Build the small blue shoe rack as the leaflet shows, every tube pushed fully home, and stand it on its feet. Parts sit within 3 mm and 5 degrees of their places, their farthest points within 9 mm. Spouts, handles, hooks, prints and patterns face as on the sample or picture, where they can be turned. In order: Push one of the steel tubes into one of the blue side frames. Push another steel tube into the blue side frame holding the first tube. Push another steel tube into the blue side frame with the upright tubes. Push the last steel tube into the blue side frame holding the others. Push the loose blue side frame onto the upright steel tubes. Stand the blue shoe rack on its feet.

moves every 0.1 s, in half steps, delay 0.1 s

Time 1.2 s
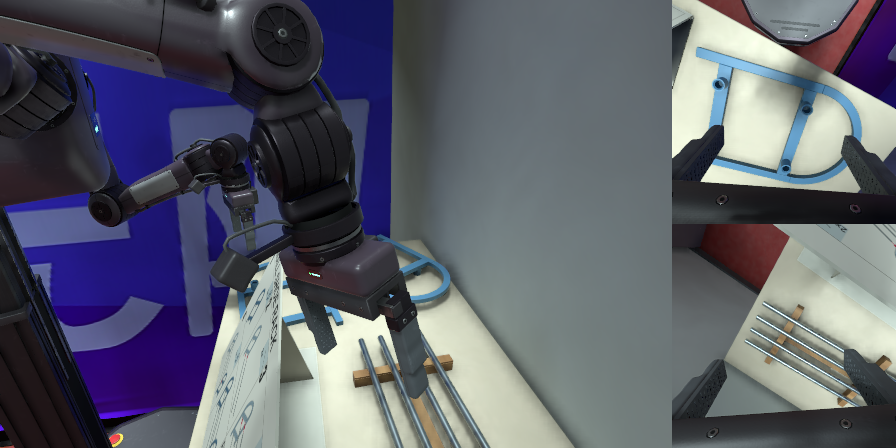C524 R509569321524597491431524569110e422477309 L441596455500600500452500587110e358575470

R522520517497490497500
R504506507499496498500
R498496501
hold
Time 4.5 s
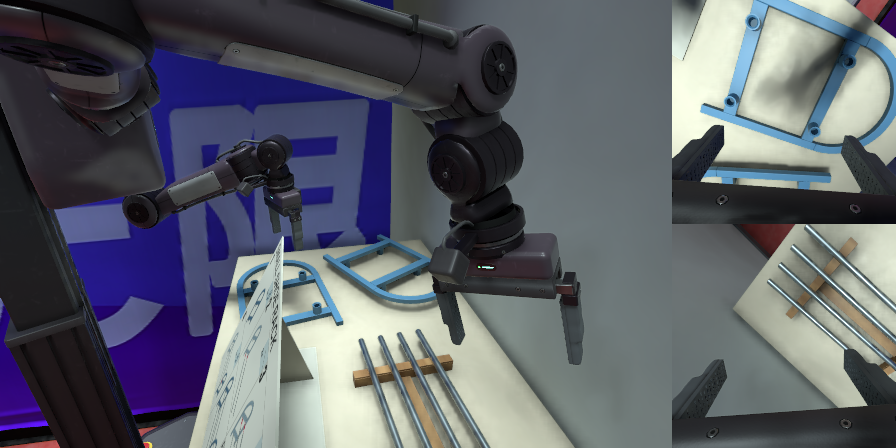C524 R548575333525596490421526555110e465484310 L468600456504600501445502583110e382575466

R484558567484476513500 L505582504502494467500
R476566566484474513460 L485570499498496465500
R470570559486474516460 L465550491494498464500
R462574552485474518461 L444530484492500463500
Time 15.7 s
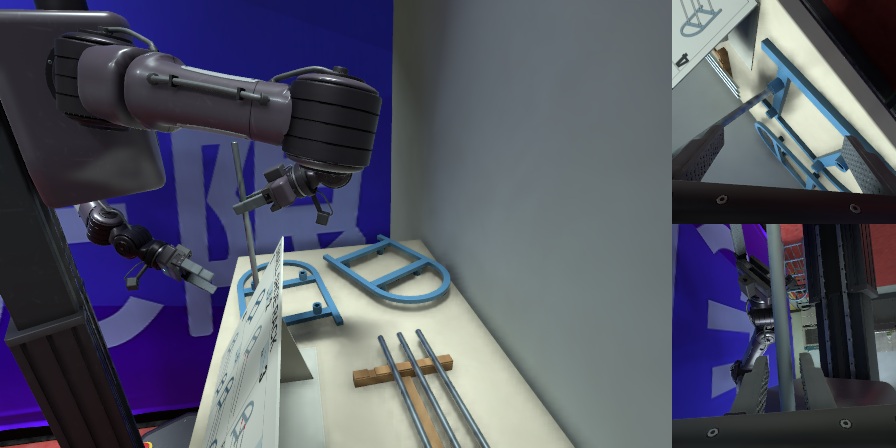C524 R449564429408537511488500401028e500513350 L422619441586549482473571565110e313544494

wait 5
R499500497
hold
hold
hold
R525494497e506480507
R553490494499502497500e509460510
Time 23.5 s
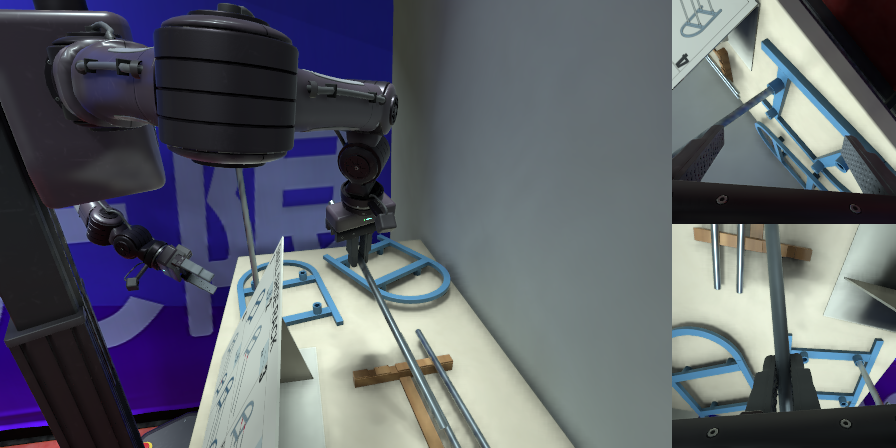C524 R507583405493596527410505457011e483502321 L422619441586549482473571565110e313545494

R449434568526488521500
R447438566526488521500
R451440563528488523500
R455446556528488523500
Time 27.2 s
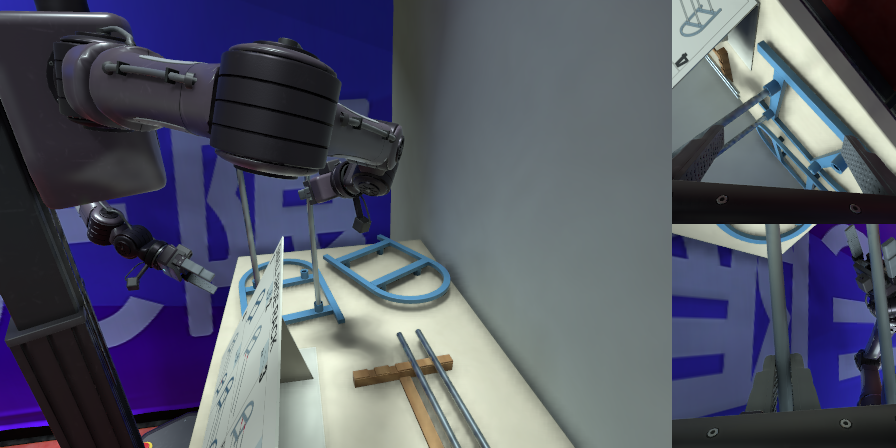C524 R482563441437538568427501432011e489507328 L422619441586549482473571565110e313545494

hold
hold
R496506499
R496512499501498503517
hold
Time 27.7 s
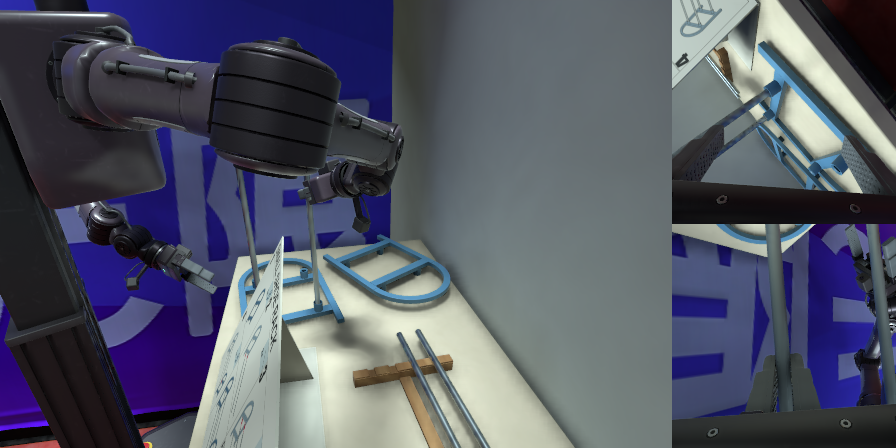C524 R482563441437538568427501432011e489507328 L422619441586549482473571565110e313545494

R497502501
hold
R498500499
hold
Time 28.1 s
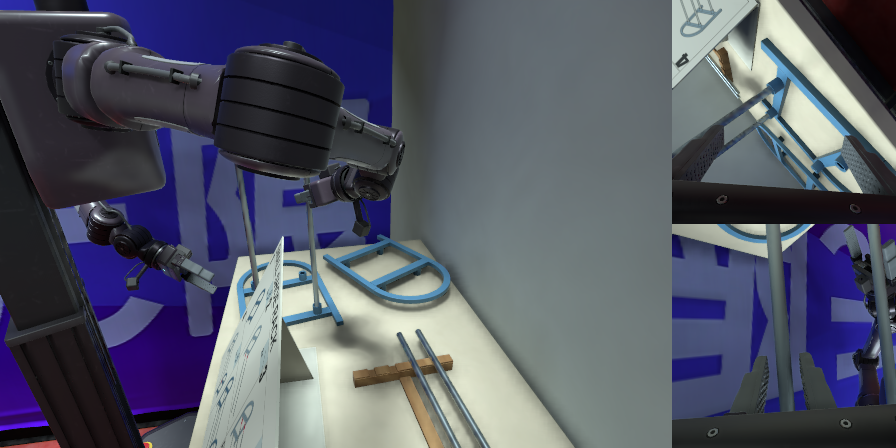C524 R482564441436537567428500431028e490507329 L422619441586549482473571565110e313545494

hold
hold
R516494480
R536492460499502497500
R547504449489504494500
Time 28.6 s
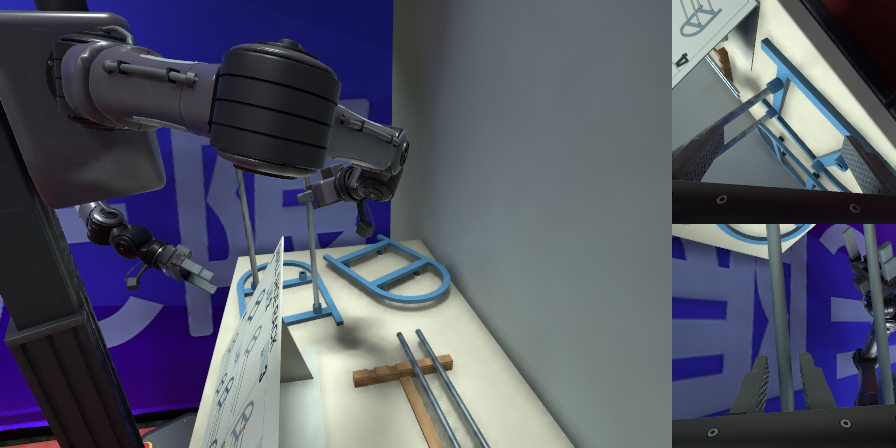C524 R484564438436537567427500431028e489507328 L422619442586549482473571565110e313545494

R551522449481506489500
R545536459473508486500
R535546468470510484500e505486504
R533552470468512484500
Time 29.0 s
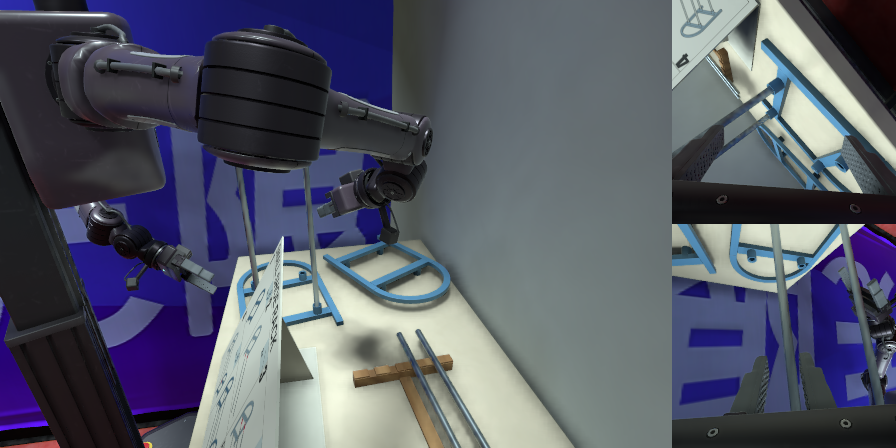C524 R495570428444553564424496436028e487505326 L422619441586549482473571565110e313545494

R534554466467512481500
R537558458468510482500
R542562452468510482500
R546566445468510484500
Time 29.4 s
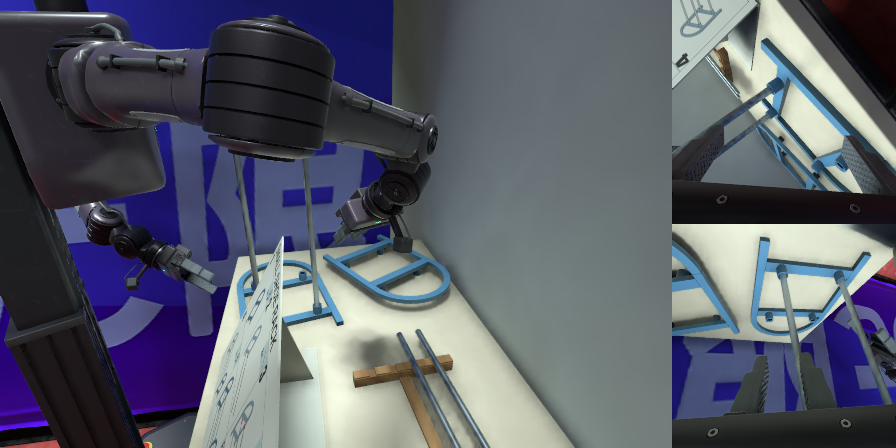C524 R504582420457573553417492444028e488503327 L422619441586549482473571565110e313545494

R548566441468510484500
R550568435468510482500
R551568434468512482500
R549564433468512482500
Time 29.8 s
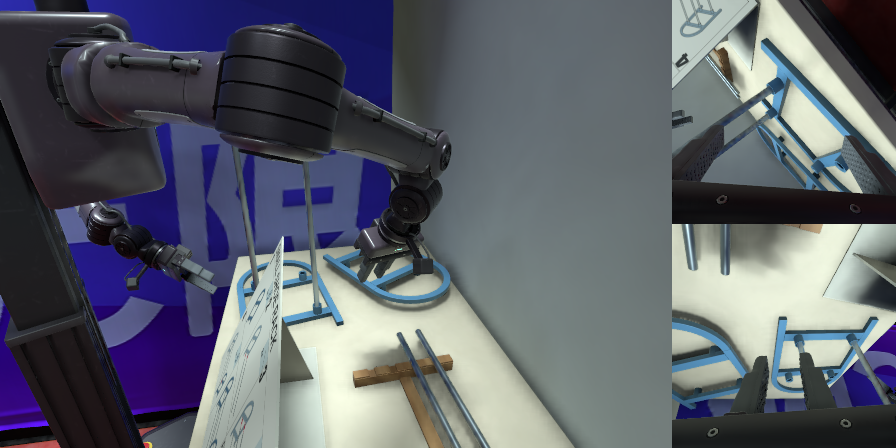C524 R515598406471589536412490453028e490504329 L422619441586549482473571565110e313545494

R545560438468510482500
R541552443468510482500e517498523
R539544448468512482500e518500526
R533534457468512482500
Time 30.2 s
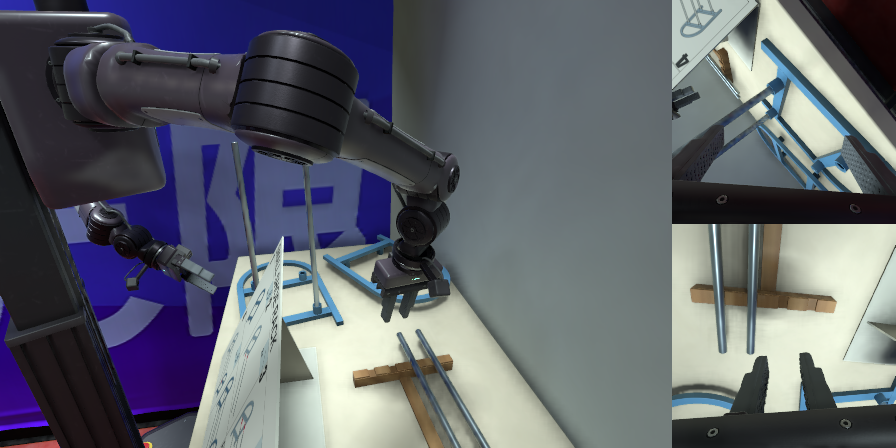C524 R525611392485598515407492463028e493505333 L422619441586549482473571565110e313545494

R526530460468510484500
R523520466468510482500
R517514472468512484500
R514510475468512484500
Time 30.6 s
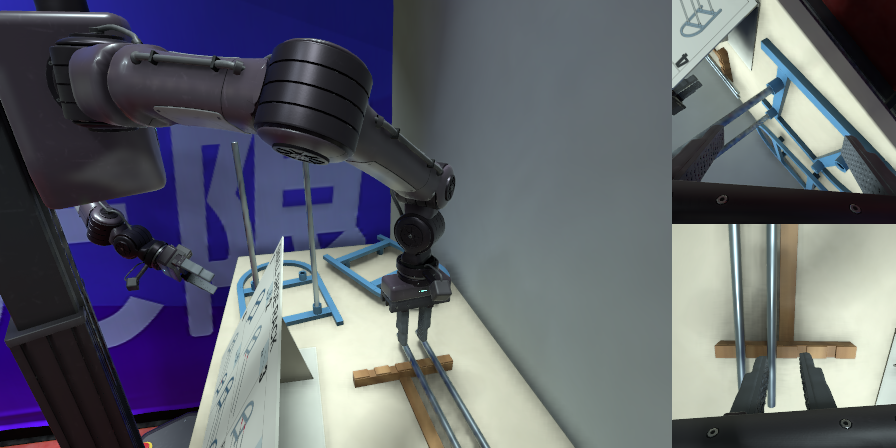C524 R532617384499600492404496472028e496507339 L422619441586549482473571565110e313545494

R513510477468512484500
R512518479470510484500
R511530483473508486500
R504542489484506492500
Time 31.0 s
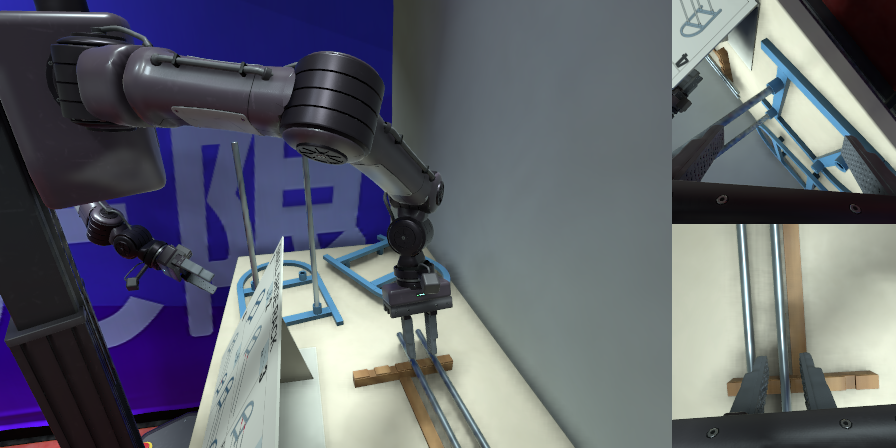C524 R535621379508595468402502481028e500509349 L422619441586549482473571565110e313545494

R501544496495502496500
R498526499
R497508501
hold
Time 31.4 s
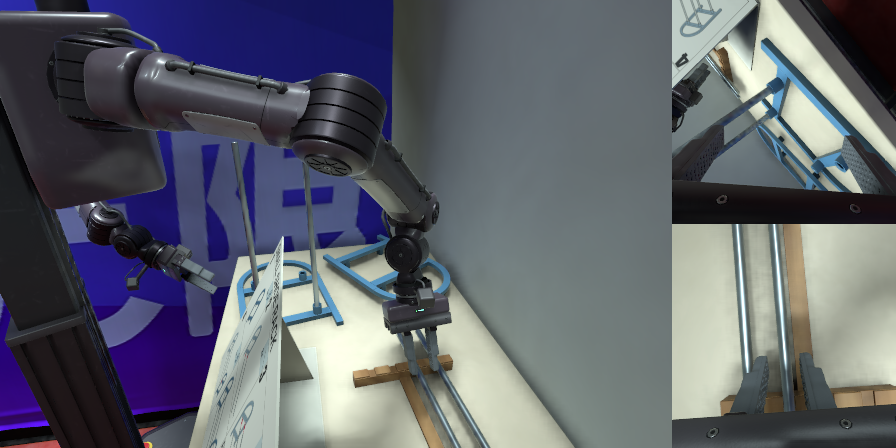C524 R536628378510593464402504482028e501514356 L422619441586549482473571565110e313545494

hold
hold
hold
R497512501
R499526502500498500500
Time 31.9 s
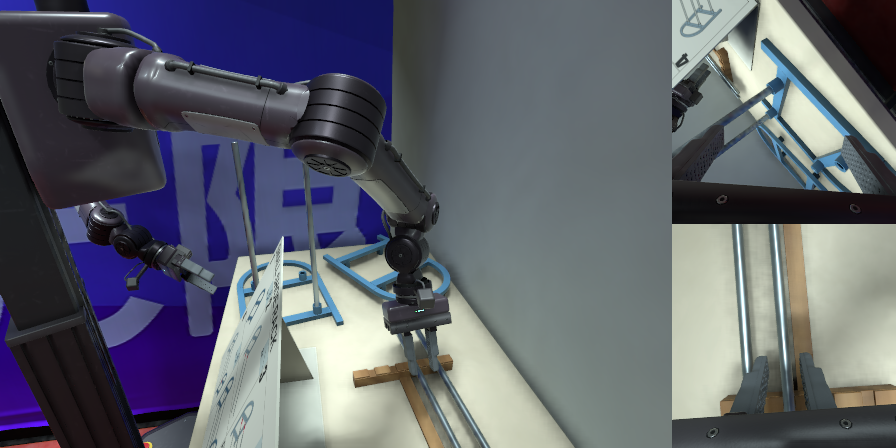C524 R536629378510593464402504482028e501515356 L422619441586549482473571565110e313545494

R499532502
R499532502
R497528501e500516522
R497522501e501510520
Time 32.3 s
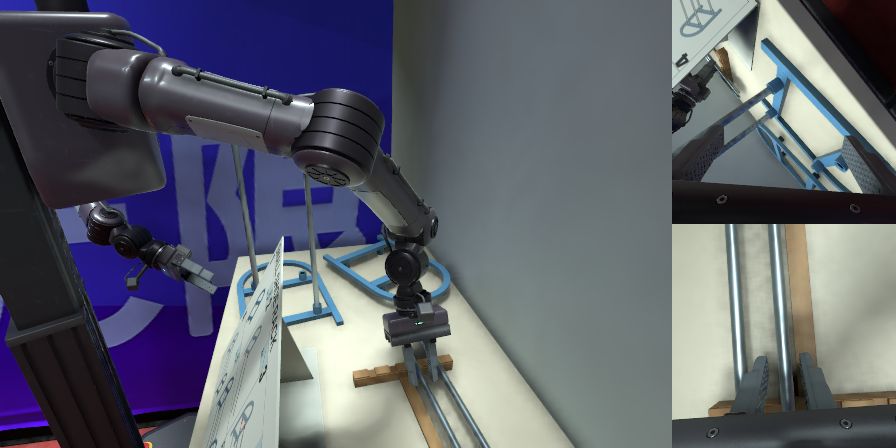C524 R536636378510593464402504481028e501519359 L422619441586549482473571565110e313545494

R500512500
hold
hold
R498498499500500500472
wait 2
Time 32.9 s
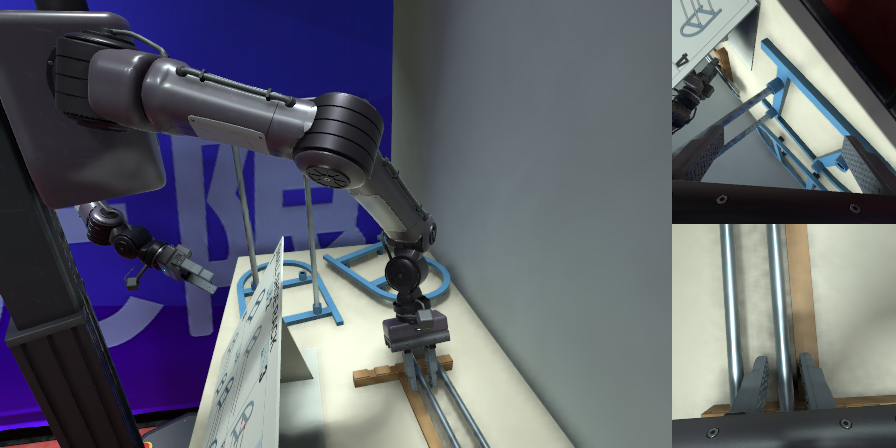C524 R536639378511593464402504481028e501520361 L422619441586549482473571565110e313545494

hold
hold
hold
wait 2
R497472501
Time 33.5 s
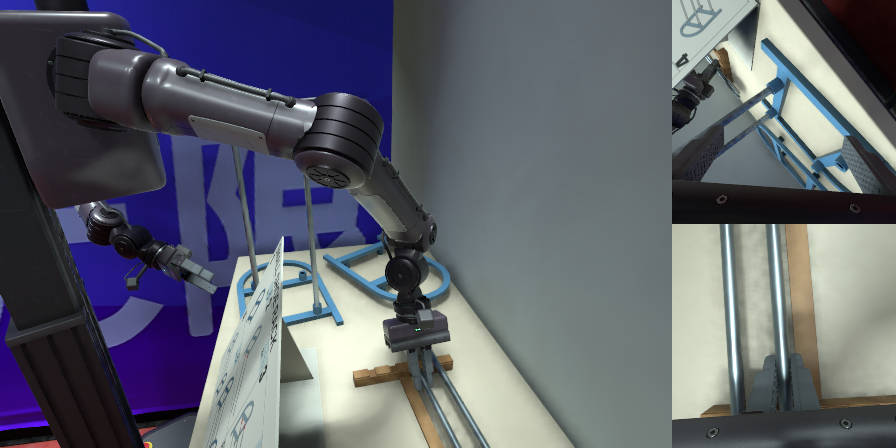C524 R536639378510593464402504481011e501520361 L422619441586549482473571565110e313545494

R497442503502500501500
R490424520505494504500
R480418542510486508500
R472420562515482510500
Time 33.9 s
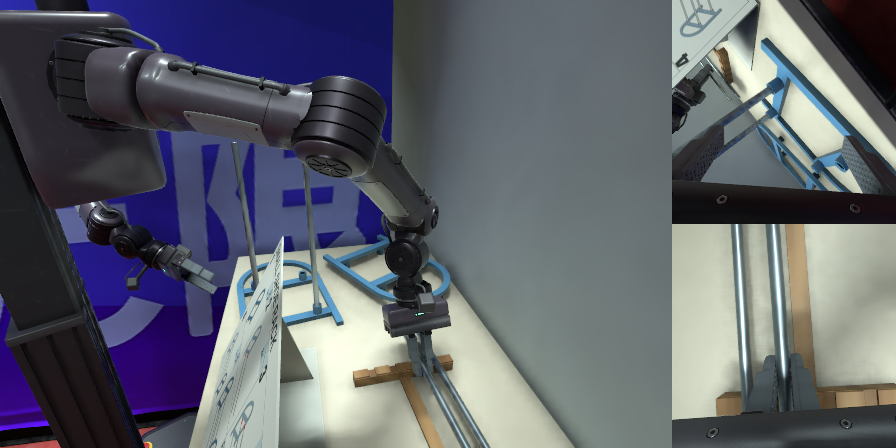C524 R535629380510594466402503480011e501514356 L422619441586549482473571565110e313545494

R468428573518478513500
R466434579520474516500
R466438579520474514500e501472496
R463438580522476515500e502472501
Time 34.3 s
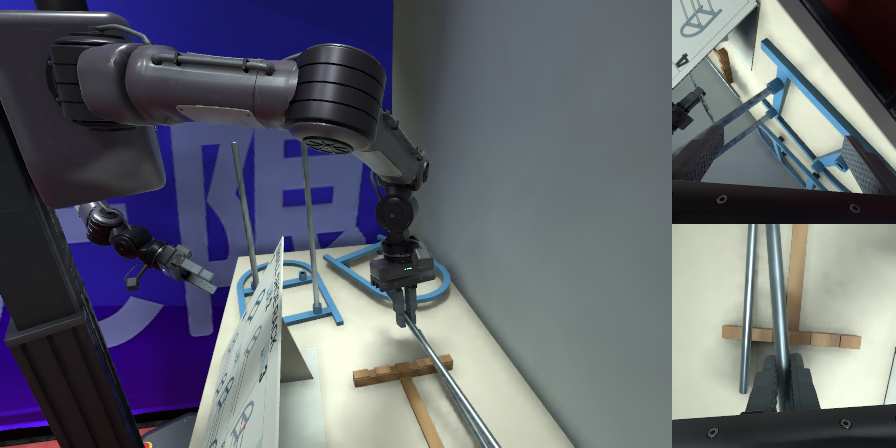C524 R529613396505598481407498463011e501507351 L422619441586549482473571565110e313545494

R462438580521476519500
R459440581521476519500
R454442581521476519500
R452442582518476520500e508470529 Le499500502
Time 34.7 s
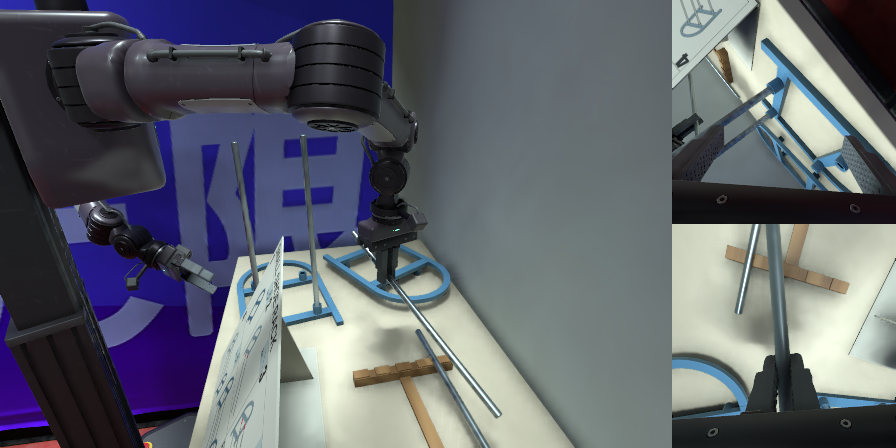C524 R521599414495600497416494446011e501502352 L422619441586549482473571565110e313545494

R450442582518478522500e509468538
R450442582518478522500e508480535
R447444583519478522500e507490537
R447444583519478522500e507492545
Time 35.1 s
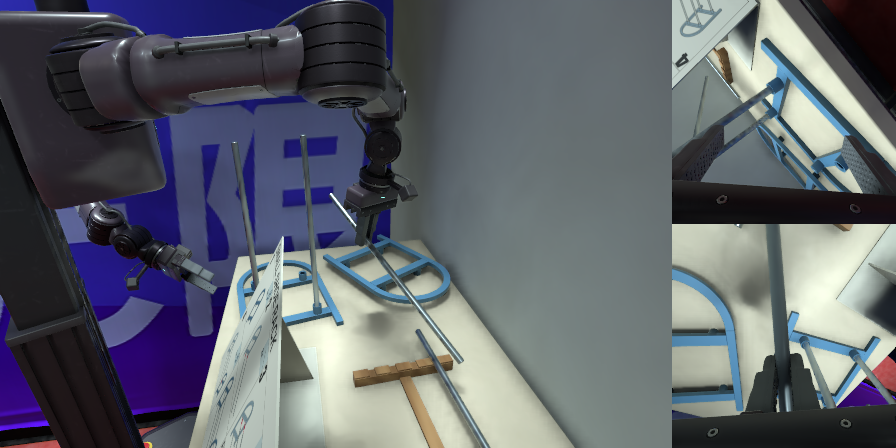C524 R511587432479597509428491431011e503497359 L422619442586549482473571565110e313545494

R448446581517478523500e509492550
R447450578517478523500e505492555
R444450575517478523500e500480556
R442450568517478523500e499484555
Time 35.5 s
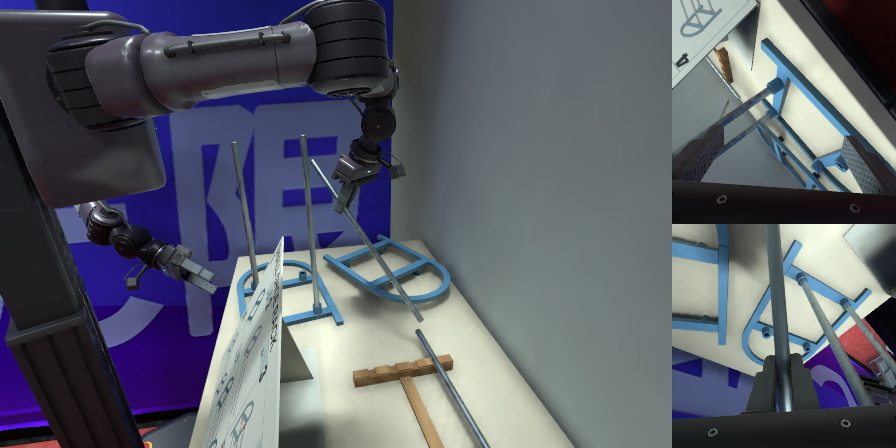C524 R499575450460590516443489419011e504495369 L422619441586549482473571565110e313545494

R441452561514478525500e498492557
R439458554512478524500e495496558
R438460545512476524500
R435462536512474524500
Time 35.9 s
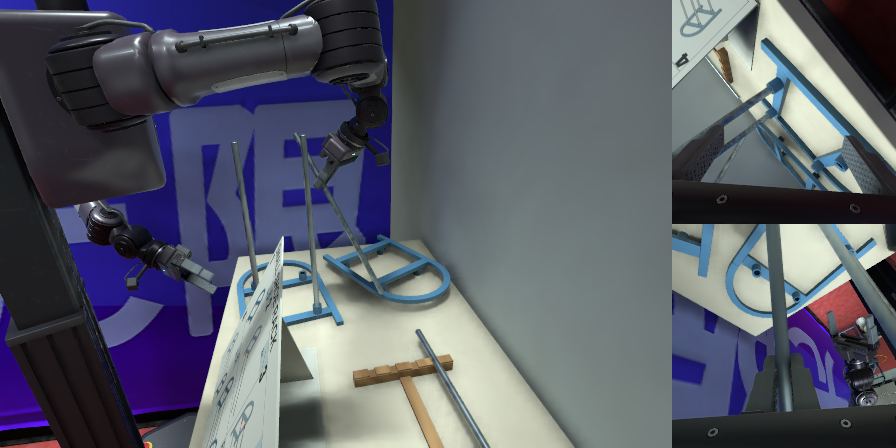C524 R487565464441579517460490409011e504492381 L422619442586549482473571565110e313545494

R432466528511474523500
R429468518509474522500
R426470510507474522500e486488544
R423474499504472523500e489484541
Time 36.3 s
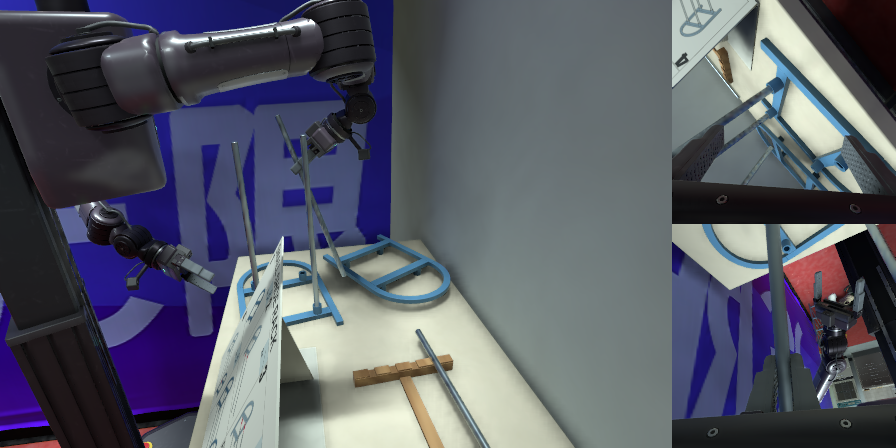C524 R472557471425566509481492402011e502492392 L422619442586549482473571565110e313545494

R421478489504470523500e488488538
R420482485505470521500
R421482483503470520500
R422484481503472520500
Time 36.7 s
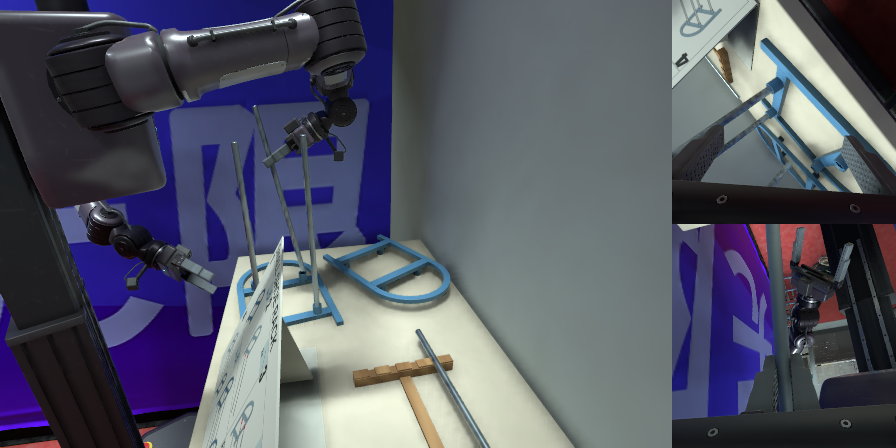C524 R455553470415552493504494400011e499489400 L422619442586549482473571565110e313545494

R425490483503472520500
R437504485503476516500
R455518489502484511500
R477528493502492507500
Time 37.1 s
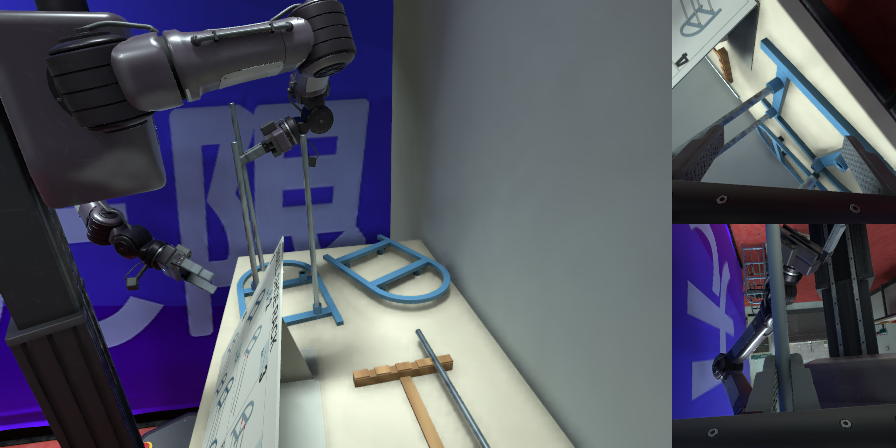C524 R439551467411540476526498403011e496491408 L422619442586549482473571565110e313545494

R495532496
R501522496
hold
hold
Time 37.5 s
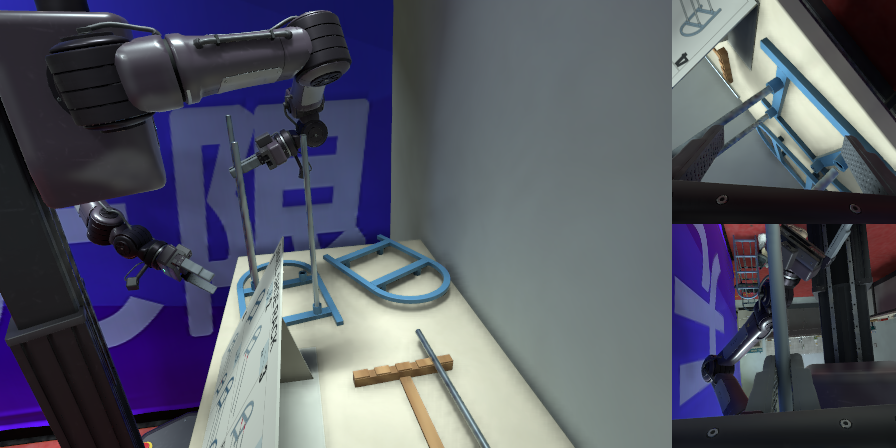C524 R436557467411537473529500404011e494494412 L422619442586549482473571565110e313545494

R497498497
R499500497
R500506496
R500514496
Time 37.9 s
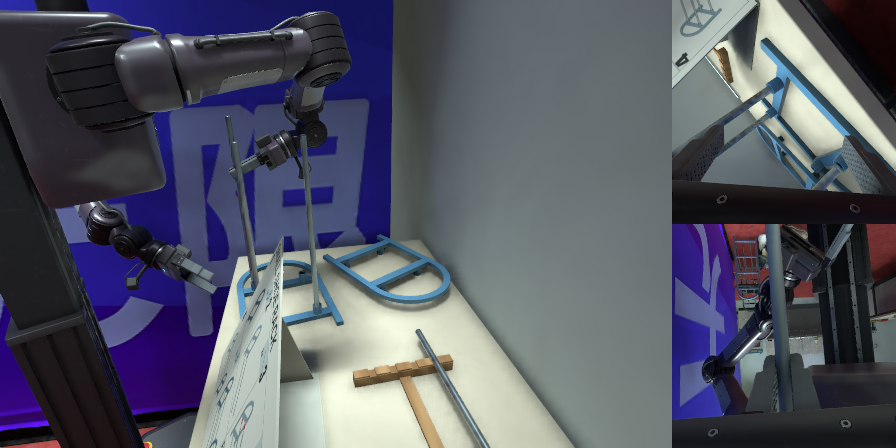C524 R436557467411537473529500404011e494494412 L422619442586549482473571565110e313545494

R500518496
R501522496
R499526497501500498500
R499530497
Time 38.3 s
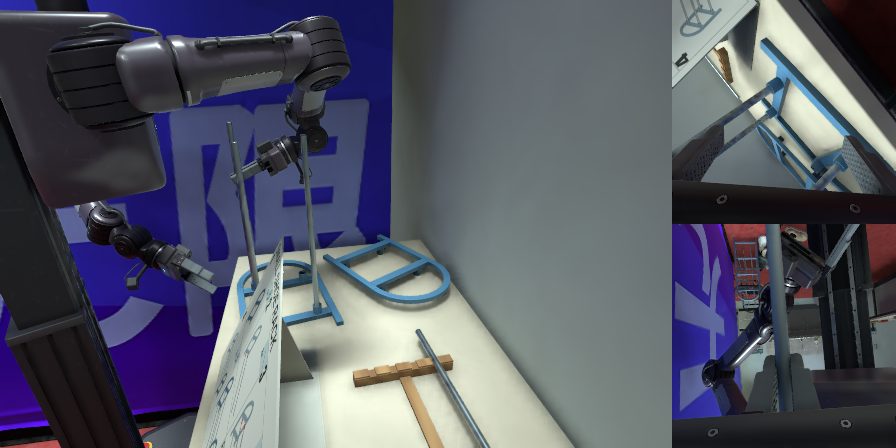C524 R436561466411537473529500404011e494496412 L422619442586549482473571565110e313545494

R499530497501500496500
R501530496503500493500
R502532494
hold
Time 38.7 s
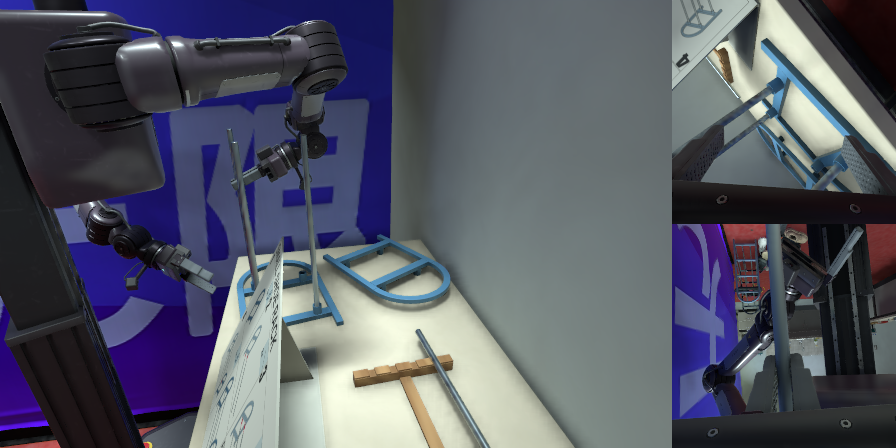C524 R436565466411538473529500404011e493497414 L422619441586549482473571565110e313545494

R501530498
hold
R501528498
R501518498502502494500
R501506498501502496500
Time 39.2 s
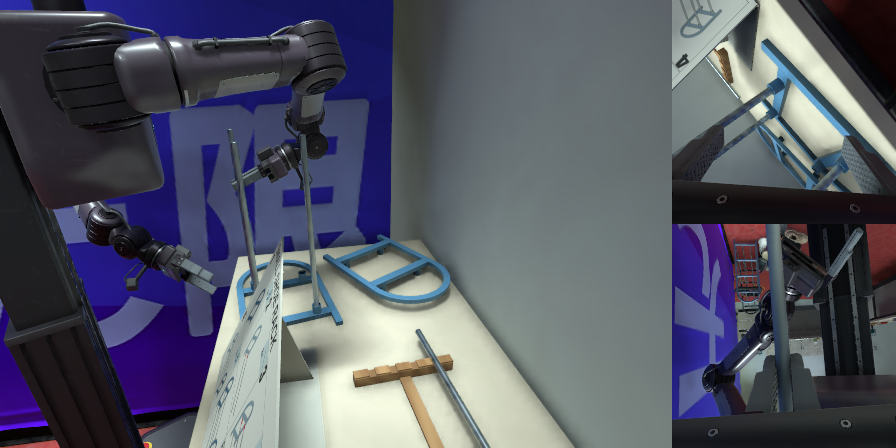C524 R436565466411537473529500404011e493497414 L422619441586549482473571565110e313545494

R501494498501500498500
R499486497
R498484495500500500500
R498490493
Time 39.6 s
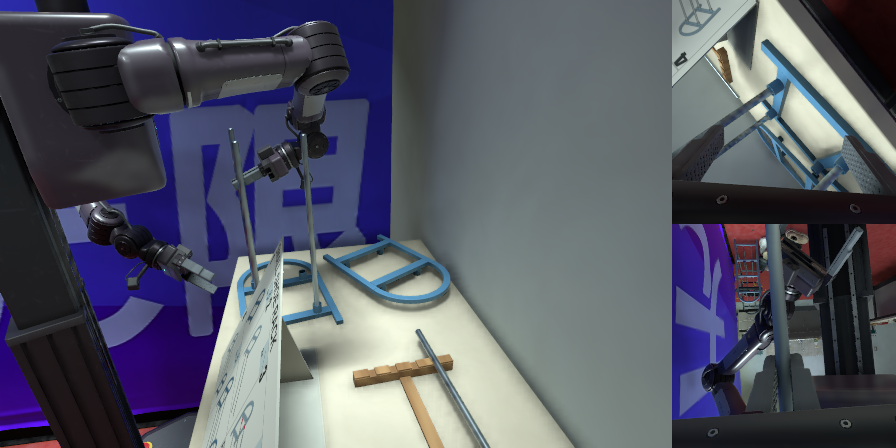C524 R436564467411538473529501404011e494497413 L422619442586549482473571565110e313545494

hold
hold
hold
R499506497
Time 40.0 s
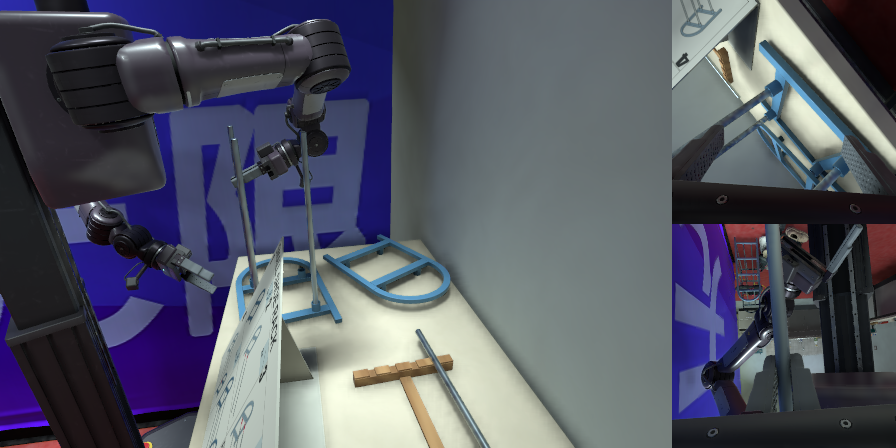C524 R436563466411537473529501404011e494496412 L422619442586549482473571565110e313545494

R499512497499500497517
R499510497
hold
R500500496
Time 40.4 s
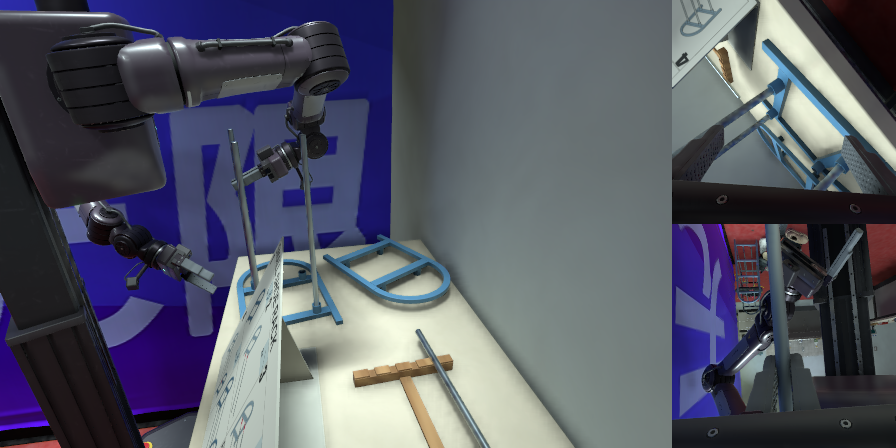C524 R436565467411538473529500404011e494497413 L422619442586549482473571565110e313545494

hold
hold
hold
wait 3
R500500496
